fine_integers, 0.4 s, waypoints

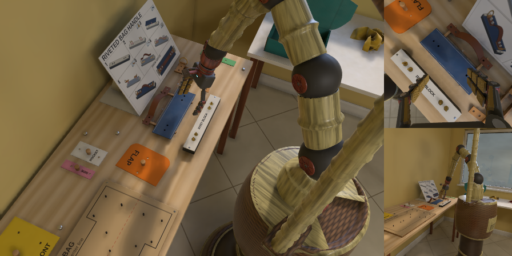R 584 -60 76, 12 26 -96, 95 -30 4, 104. Base. Camera -32 624 1172, 38 -45 -81, -69 -72 7
58430,-6021,7649,-23994,-17613,-3875,10406,0,0,0

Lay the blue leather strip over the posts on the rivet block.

60362,-2106,6526,-20073,-23325,-1405,10405,9,4,0
